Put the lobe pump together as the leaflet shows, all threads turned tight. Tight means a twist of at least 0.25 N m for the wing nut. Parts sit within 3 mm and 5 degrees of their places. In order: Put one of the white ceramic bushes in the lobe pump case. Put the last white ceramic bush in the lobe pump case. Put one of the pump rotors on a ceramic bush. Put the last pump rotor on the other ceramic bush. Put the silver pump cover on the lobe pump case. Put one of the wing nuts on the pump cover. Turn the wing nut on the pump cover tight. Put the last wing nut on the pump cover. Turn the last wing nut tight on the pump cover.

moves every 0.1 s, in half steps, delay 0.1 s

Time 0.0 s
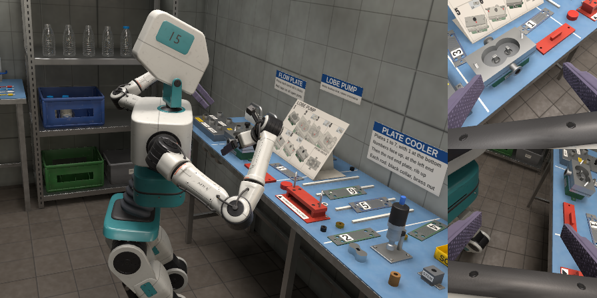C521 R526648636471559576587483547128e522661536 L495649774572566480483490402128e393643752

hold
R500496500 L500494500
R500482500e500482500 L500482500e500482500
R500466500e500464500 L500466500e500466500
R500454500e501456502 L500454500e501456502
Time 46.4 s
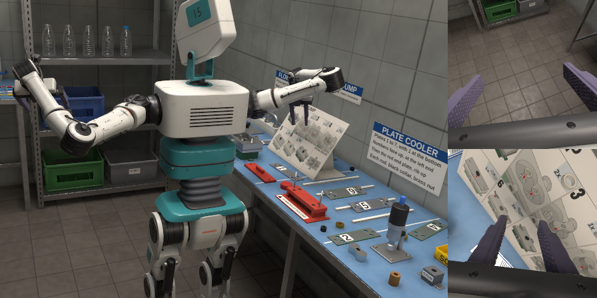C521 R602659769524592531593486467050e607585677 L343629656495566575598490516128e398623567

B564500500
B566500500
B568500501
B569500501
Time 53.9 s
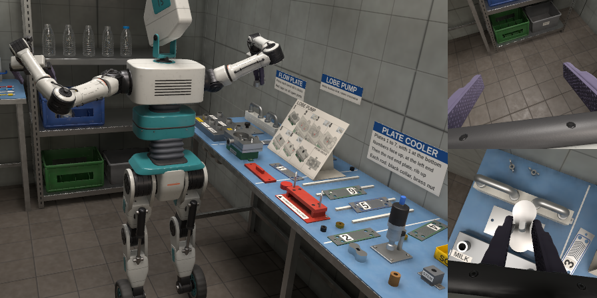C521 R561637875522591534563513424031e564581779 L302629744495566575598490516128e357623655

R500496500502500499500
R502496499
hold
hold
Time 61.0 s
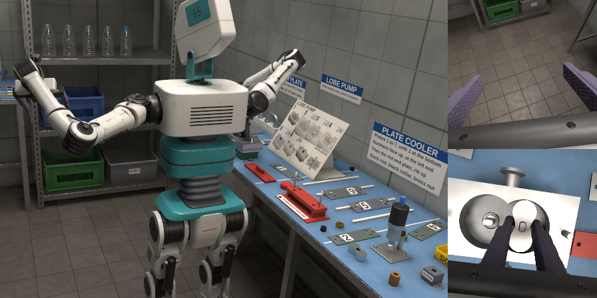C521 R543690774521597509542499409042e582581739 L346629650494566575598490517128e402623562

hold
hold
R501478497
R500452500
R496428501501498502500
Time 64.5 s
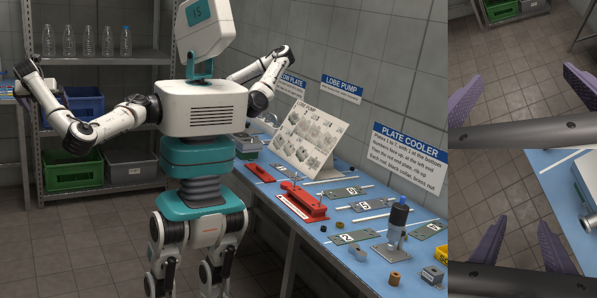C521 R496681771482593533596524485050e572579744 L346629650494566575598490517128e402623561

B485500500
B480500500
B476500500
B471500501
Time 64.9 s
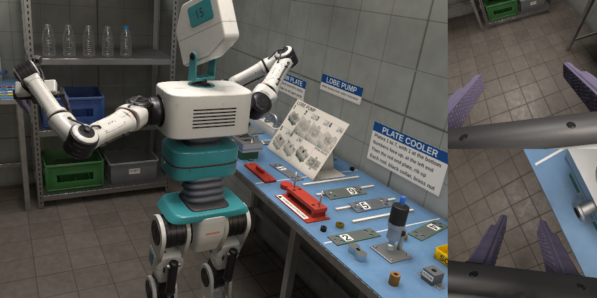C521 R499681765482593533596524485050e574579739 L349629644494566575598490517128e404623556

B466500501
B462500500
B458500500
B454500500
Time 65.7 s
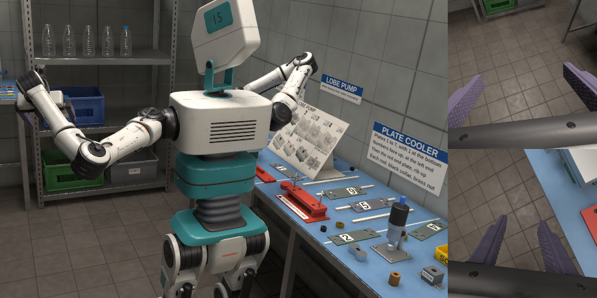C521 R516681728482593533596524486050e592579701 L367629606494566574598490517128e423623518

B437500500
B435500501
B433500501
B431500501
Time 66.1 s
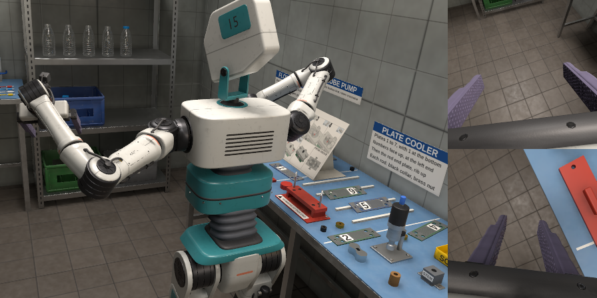C521 R527681705482593533596524486050e601579682 L378629583494566575598490518128e432623498

B429500500
B428500500
B427500501
B427500501
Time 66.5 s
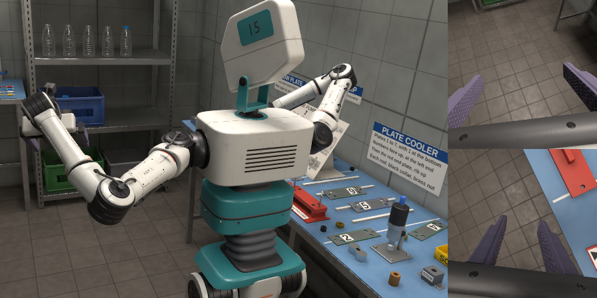C521 R542681673482593533596524486050e618579646 L393629551493566575598490518128e450623463

B427500501
B427500501
B427500501
B427500500
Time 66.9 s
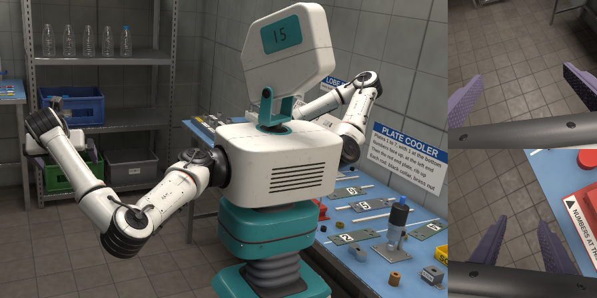C521 R554681648482593533596524486050e629579625 L406629525493566575598490518128e461623441

B428500500
B430500501
B432500501
B435500501
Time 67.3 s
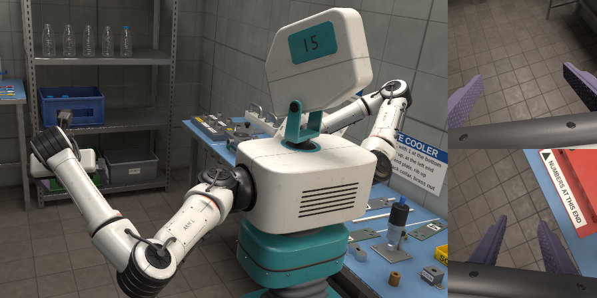C521 R568680619482593533596524487050e643579596 L420629496493566575598490518128e475623412

B437500501
B439500501
B442500500
B445500500
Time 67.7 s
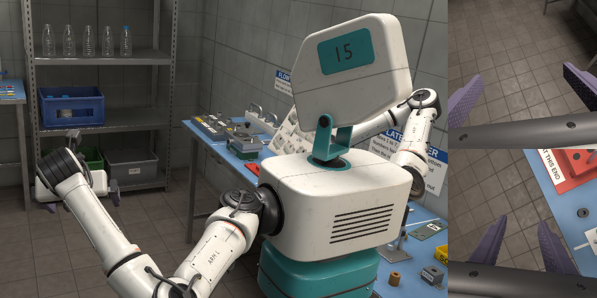C521 R581680592482593533596524487050e658579566 L433629468493566575598490518128e490623381

B449500500
B453500501
B457500501
B461500500
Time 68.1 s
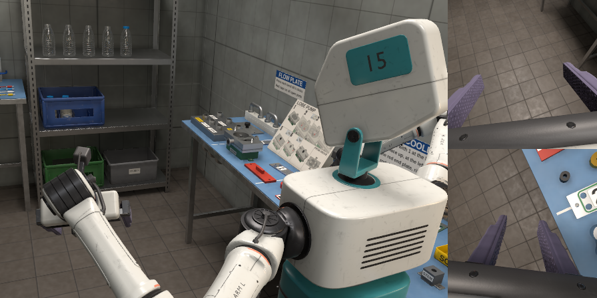C521 R591680573481593533596524487050e667579547 L443629449493566575598490519128e500623362

B465500500
B469499500
B474499500
B479500500
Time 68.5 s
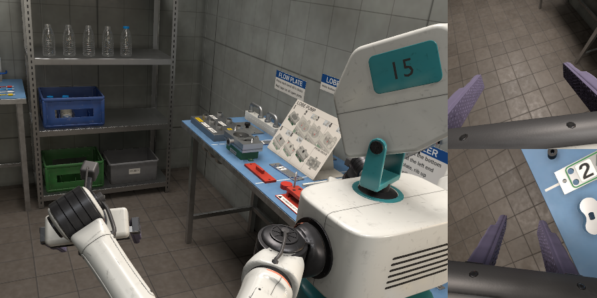C521 R596680561482593533596524487050e672579537 L449629438493566575598490519128e505623352

B484501501
B489500501
B494500500
hold
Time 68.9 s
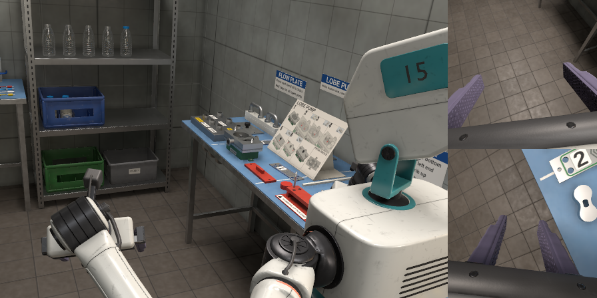C521 R599680555481593533596524487050e675579530 L452629432493566575598490519128e509623344

hold
hold
hold
hold
R535500505504488494500
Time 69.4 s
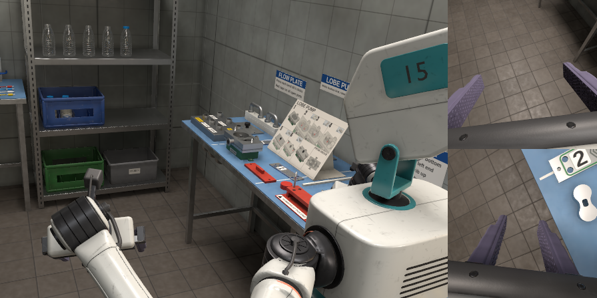C521 R599681556481593533596524487050e675579530 L451629432493566574598490519128e509623344

R567500512509474485500
R581500513510470483500
R581500513510472483500
R579502514510472483500
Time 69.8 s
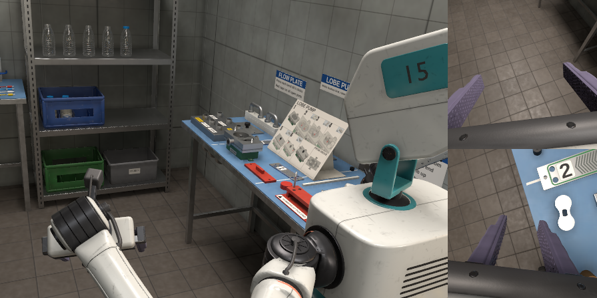C521 R611680558484592535599516503050e686581524 L452629432493566575598490519128e509623344

R577506514510472481500
R565524511507476484500
R548540507504482488500
R527548504503490492500
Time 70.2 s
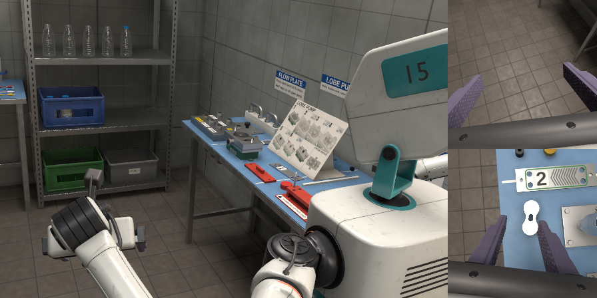C521 R628684561487591538597503526050e703592515 L452629432493566575598490519128e509623344

R509546501
R500528500
R500508500
hold
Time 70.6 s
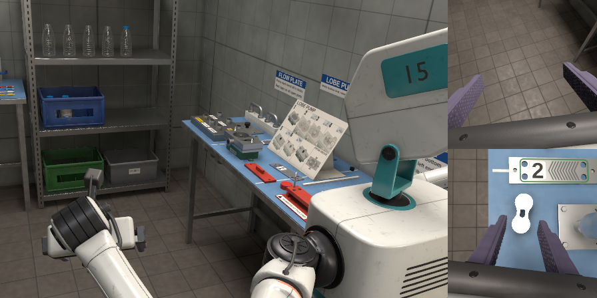C521 R630692561488591539596500529050e702595517 L451629432493566574598490519128e509623344

hold
R496526512
R493552525
R493556525
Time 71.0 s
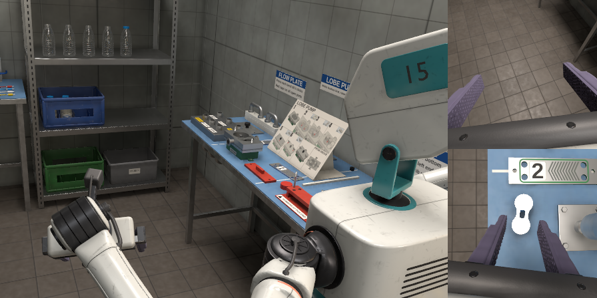C521 R630696563488591539596500528050e699596521 L452629432493566575598490519128e509623344

R493546520500500500500
R495536515
R496528512
hold
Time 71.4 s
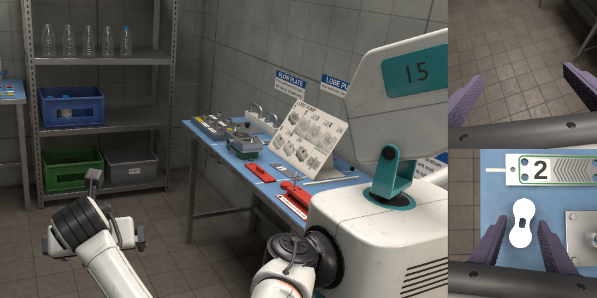C521 R628705567489591539596500528050e694599527 L451629432493566574598490519128e509623344

R501504502
R500500500
hold
R500500500500500500465
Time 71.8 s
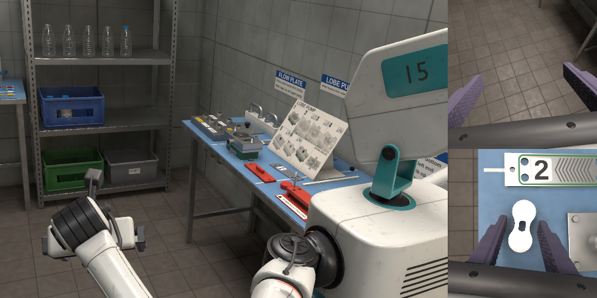C521 R628707567488591539596500528050e694599528 L451629432493566574598490519128e509623344

hold
hold
hold
hold
hold
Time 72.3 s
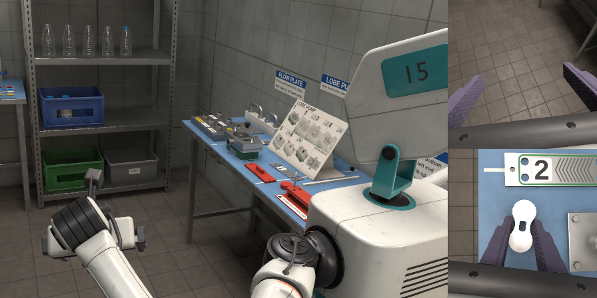C521 R628707567488591539596500528033e694599528 L451629432493566574598490519128e509623344

R500498500
R501486497
R501470493e507482486
R501454491
R501442491
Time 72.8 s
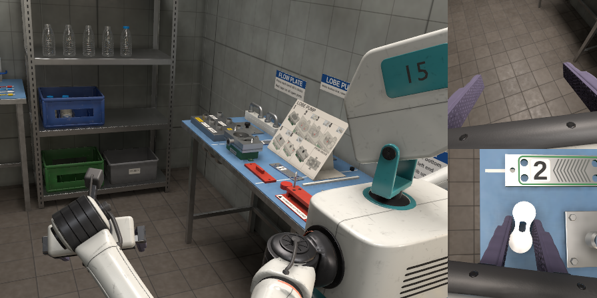C521 R629703566489591539596500528032e695597526 L452628432493566574598490519128e509623344

R502426488
R504416488
R499410503501498497500
R493410520502496495500
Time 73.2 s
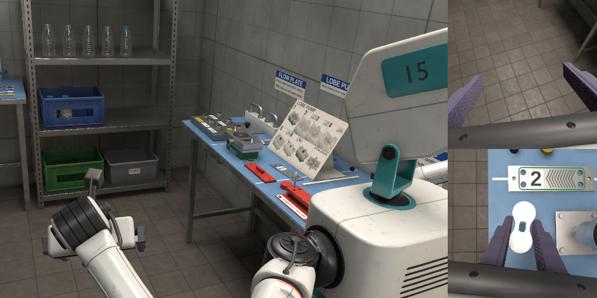C521 R629684564489592539596500529032e701591516 L452628432493566575598490519128e509623344

R487414542501492493500
R482422557503490492500
R477428565503490492500
R478436563503490492500
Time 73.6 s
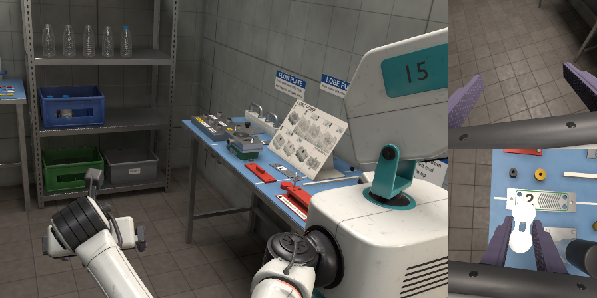C521 R625667576492592539593494535032e694580517 L452629432493566574598490519128e509623344

R485460538502492495500
R494484513
hold
hold
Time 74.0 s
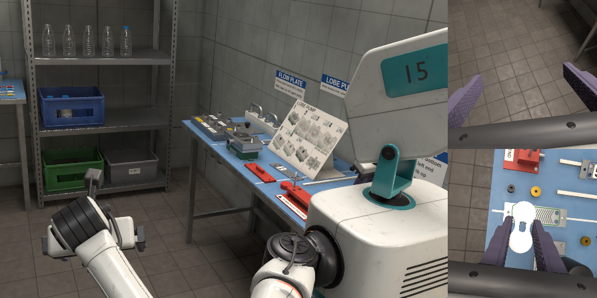C521 R623662581492592539592491538032e690577518 L452629432493566574598490519128e509623344

hold
hold
B502500500
B505500500
B510500500
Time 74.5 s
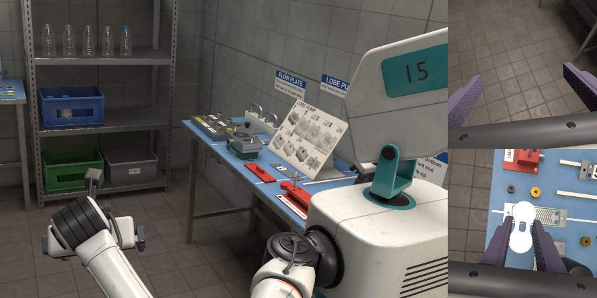C521 R623662581492592539592491538032e690577519 L451628433493566575598490519128e508623345

B515500500
B521500499
B526500499
B531500499
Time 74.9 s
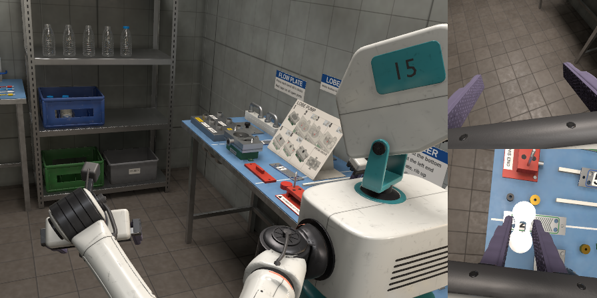C521 R620662588492592539592491538032e688577524 L448628439493566575598490519128e506623350

B535500500
B539500500
B544500499
B548500499
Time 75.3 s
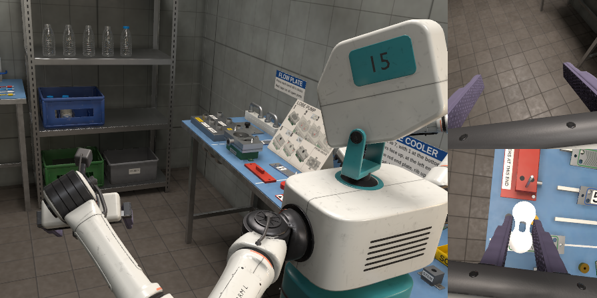C521 R613662602492592539592491538032e681577537 L441629454493566575598490518128e499623364

B552500499
B556500499
B559500499
B562500499
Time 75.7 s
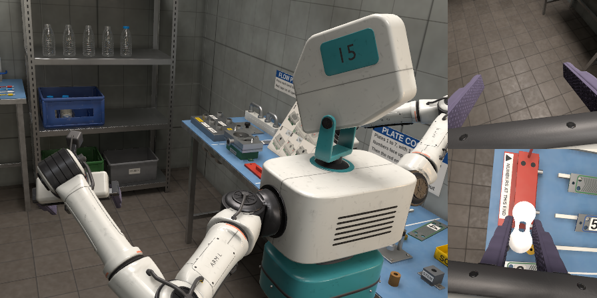C521 R601662626492592539592491538032e668577563 L429629479493566575598490518128e485623391

B565500498
B567500498
B569500499
B570500499
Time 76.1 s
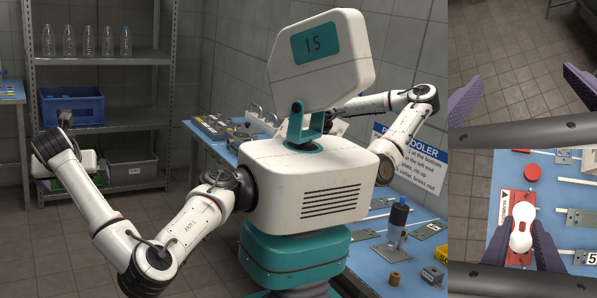C521 R589662653493592539592491537032e656577589 L416629506494566575598490518128e472623418

B572500499
B573500498
B573499498
B573499499
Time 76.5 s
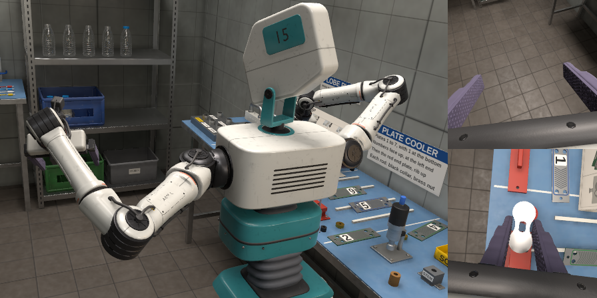C521 R577662678493592539593491537032e645577611 L403629532494566575598490517128e461623440

B573500499
B573500499
B572500498
B570500498
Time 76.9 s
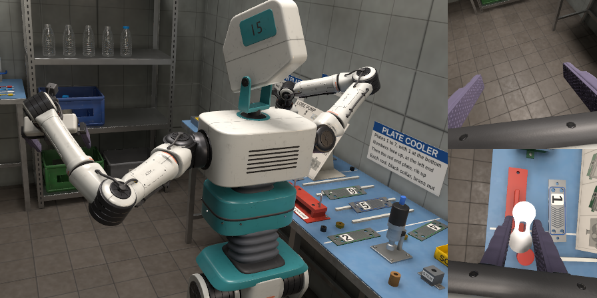C521 R564662707493592539593491537032e632577640 L390629562494566575598490517128e447623469

B568500499
B566500499
B564500499
B561500499
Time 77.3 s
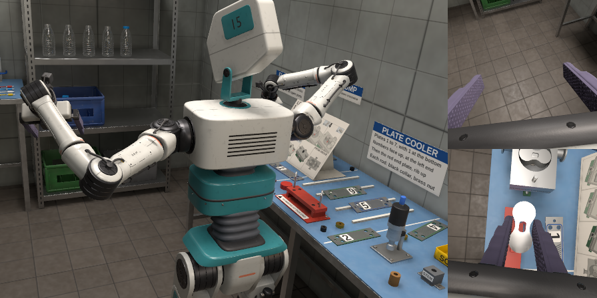C521 R552662734493592539593491536032e619577667 L377629589495566575598490516128e434623497

B558500499
B555500499
B551500499
B547500499
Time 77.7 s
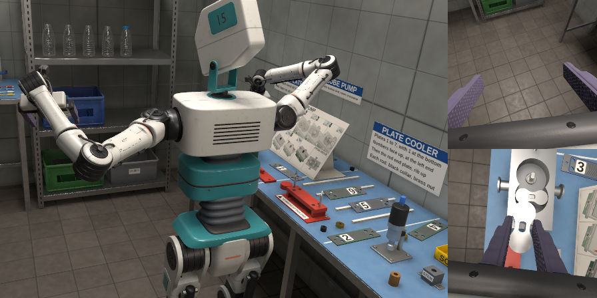C521 R540662759493592539593491536032e606577695 L365629615495566575598490516128e420623526

B543500499
B539500499
B534500499
B529500499
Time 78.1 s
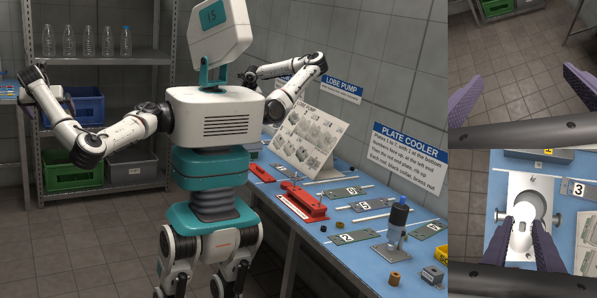C521 R534662775493592539593491536032e599577711 L357629632495566575598490516128e412623542

B524500500
B519500500
B514500500
B509500500
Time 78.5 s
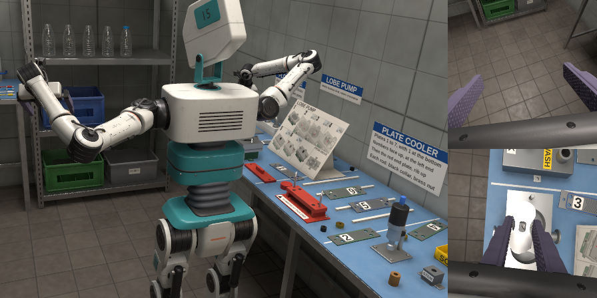C521 R530662783494592539593491536032e596577717 L354629639495566575598490516128e409623549

hold
hold
hold
hold
